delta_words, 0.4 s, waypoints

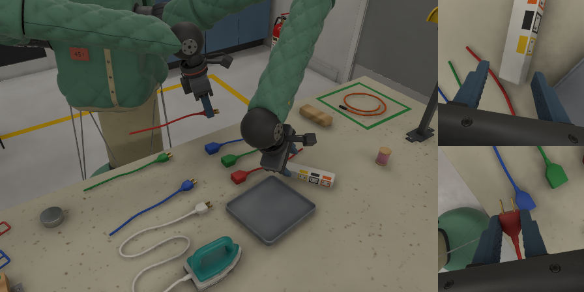R -28 535 844, 25 97 5, 21 0 -98, 23. L 183 607 710, 45 80 40, -32 57 -76, 52. Camera 1462, 0 62 79, 100 0 0

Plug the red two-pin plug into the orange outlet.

R close 23 L right 5 away 8 tipnear 15 tipleft 6
